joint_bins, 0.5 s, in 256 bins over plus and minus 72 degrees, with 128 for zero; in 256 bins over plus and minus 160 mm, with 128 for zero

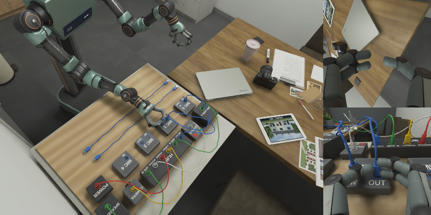R joints 30 -6 66 -44 -19 129, 798 -222 55, 97 -16 -16, -16 -99 0, 6, tips 0 -14 130, 12 7 130, -12 12 131. L joints 43 1 96 1 -100 0, 688 241 173, 62 0 -78, -78 0 -62, 20, tips 0 19 129, 12 -18 131, -12 -18 131. Torso joints 556. Base. Camera 967 -706 1006, -19 50 -84, 88 48 8

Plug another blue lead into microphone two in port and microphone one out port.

127 128 130 129 128 127 43 128 107 139 128 152 137 128 147 137 128 128 129 128 128 128 41 128 128 128 128 128 128 128 128 128 128 128 128 128
